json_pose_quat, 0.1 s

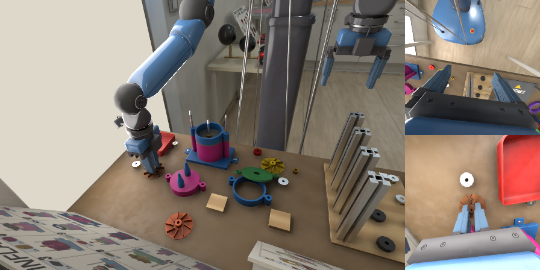R 481 -313 24, 0 0 -100, -100 1 0, 15. L 212 171 213, 0 0 -100, 0 100 0, 94. Base. Camera 830 22 462, -73 -33 -60, -36 93 -8
{"right": {"position": [0.481, -0.313, 0.024], "rotation": [0.000, 0.704, -0.710, 0.000], "gripper": 0.015}, "left": {"position": [0.212, 0.171, 0.213], "rotation": [0.000, 0.000, -1.000, 0.000], "gripper": 0.094}, "base": [0.000, 0.000, 0.000]}

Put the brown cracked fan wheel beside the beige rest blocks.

{"right": {"position": [0.481, -0.313, 0.023], "rotation": [0.000, 0.704, -0.710, 0.001], "gripper": 0.025}}
